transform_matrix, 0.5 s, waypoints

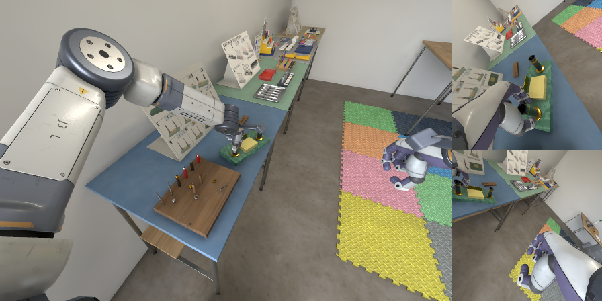R 470 -300 1012, 0 1 -100, 100 1 0, 11, tips 18 28 107, 18 66 108, 6 43 74, -10 40 66, -21 39 59. L 675 88 852, 0 1 -100, -100 5 0, 28, tips 15 -26 124, 24 -69 125, 6 -68 125, -10 -41 66, -21 -39 60. Head 12 44. Camera 130 17 1351, 71 15 -69, 21 -98 0
right matrix: -0.005 1.000 -0.001 0.470 1.000 0.005 0.005 -0.300 0.005 -0.001 -1.000 1.012; gripper: 0.011; thumb: 0.018 0.028 0.107; index: 0.018 0.066 0.108; middle: 0.006 0.043 0.074; ring: -0.010 0.040 0.066; little: -0.021 0.039 0.059
left matrix: -0.050 -0.999 -0.001 0.675 -0.999 0.050 0.007 0.088 -0.007 0.001 -1.000 0.852; gripper: 0.028; thumb: 0.015 -0.026 0.124; index: 0.024 -0.069 0.125; middle: 0.006 -0.068 0.125; ring: -0.010 -0.041 0.066; little: -0.021 -0.039 0.060
head: 0.208 0.762

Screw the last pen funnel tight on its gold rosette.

right matrix: -0.007 1.000 -0.002 0.469 1.000 0.007 0.006 -0.300 0.006 -0.002 -1.000 1.012; gripper: 0.012; middle: 0.006 0.044 0.073; ring: -0.010 0.041 0.066
left matrix: 0.844 -0.536 -0.002 0.677 -0.536 -0.844 0.003 0.086 -0.003 -0.002 -1.000 0.852; gripper: 0.012; thumb: 0.015 -0.035 0.124; index: 0.024 -0.059 0.125; middle: 0.006 -0.063 0.125
head: 0.210 0.762
